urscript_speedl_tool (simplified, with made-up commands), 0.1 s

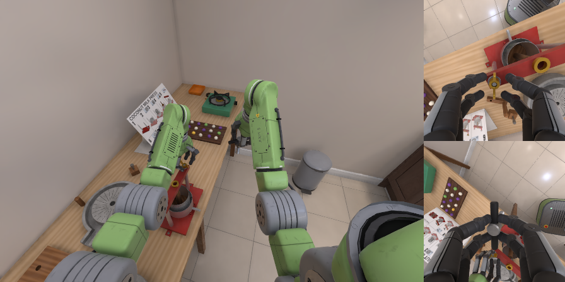R 112 503 533, -10 95 29, 32 31 -90, 7, tips 18 -11 146, 18 12 146, -18 11 146, -18 -12 146. L -121 621 508, -1 100 0, -65 0 -76, 31, tips 18 26 147, 18 -21 147, -18 -26 147, -18 20 147. Base. Camera 845, 0 69 72, 100 0 0

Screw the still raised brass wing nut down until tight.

right: speedl(in_tool([0.000, 0.000, 0.000, 0.00, 0.00, 0.00]), a=5)
right: rq_move(255)
right: set_thumb([0.000, 0.000, 0.000])
right: set_index([0.000, 0.000, 0.000])
right: set_middle([0.000, 0.000, 0.000])
right: set_ring([0.000, 0.000, 0.000])
left: speedl(in_tool([0.000, 0.000, 0.000, 0.00, 0.00, 0.00]), a=5)
left: rq_move(212)
left: set_thumb([0.000, -0.019, 0.000])
left: set_index([0.000, 0.017, 0.000])
left: set_middle([0.000, 0.018, 0.000])
left: set_ring([0.000, -0.017, 0.000])
set_base([0.000, 0.000, 0.00])
